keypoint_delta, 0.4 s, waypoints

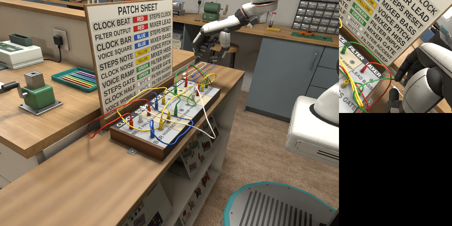R 168 285 917, -14 99 6, -95 -15 27, 8, tips 24 46 155, 25 88 156, 9 62 106, -14 57 94, -30 55 85. Base. Camera 421, 3 51 86, 100 -6 0

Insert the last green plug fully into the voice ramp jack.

R559545603490490422484494434i500500500m500500500r500500499l501500499 B500500500
